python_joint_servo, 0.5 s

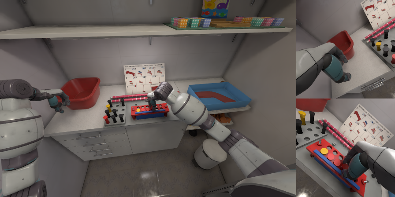R joints 43 35 -41 115 30 -87 37, 635 -116 986, -4 -2 -100, 98 20 -4, 23, tips 21 33 154, 29 76 155, 6 75 154. L joints 29 29 15 113 33 -102 -1, 616 459 1092, -1 0 -100, -100 1 1, 43, tips 21 -26 153, 30 -89 155, 6 -90 154. Torso joints 564. Base. Head -8 42. Camera 116 -11 1551, 74 -10 -67, -14 -99 0
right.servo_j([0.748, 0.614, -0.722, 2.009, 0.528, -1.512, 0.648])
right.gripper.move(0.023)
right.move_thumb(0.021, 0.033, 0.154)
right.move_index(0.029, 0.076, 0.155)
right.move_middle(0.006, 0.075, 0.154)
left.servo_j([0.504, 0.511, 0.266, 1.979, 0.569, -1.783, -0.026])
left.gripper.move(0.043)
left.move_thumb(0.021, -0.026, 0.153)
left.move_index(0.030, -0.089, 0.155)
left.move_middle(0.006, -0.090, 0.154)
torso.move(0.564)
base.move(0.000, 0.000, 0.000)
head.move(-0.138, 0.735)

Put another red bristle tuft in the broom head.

right.servo_j([0.748, 0.614, -0.721, 2.010, 0.528, -1.512, 0.648])
right.gripper.move(0.025)
right.move_thumb(0.021, 0.032, 0.154)
right.move_index(0.029, 0.078, 0.155)
right.move_middle(0.006, 0.076, 0.155)
left.move_thumb(0.022, -0.026, 0.153)
left.move_middle(0.006, -0.089, 0.154)
